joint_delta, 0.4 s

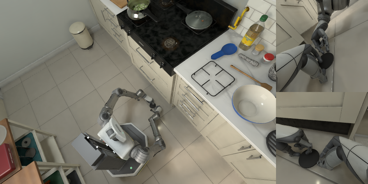R joints 27 12 -57 76 -1 -40 94, 626 66 16, 5 57 -82, 99 -15 -5, 4, tips 16 36 135, 17 64 135, 6 47 80, -11 43 71. L joints 58 39 -113 60 19 32 46, 641 147 8, 5 -24 -97, -22 94 -24, 13, tips 16 -30 123, 18 -71 124, 7 -47 80, -11 -44 72. Torso joints 75. Base. Camera 99 -423 1975, 26 37 -89, 65 -75 -13

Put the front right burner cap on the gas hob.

R500499499497502503499502t500499499i500502500m500500501r500500500 L500496502502500494501499t500500499i500500500m499500500r500499500 B500500500
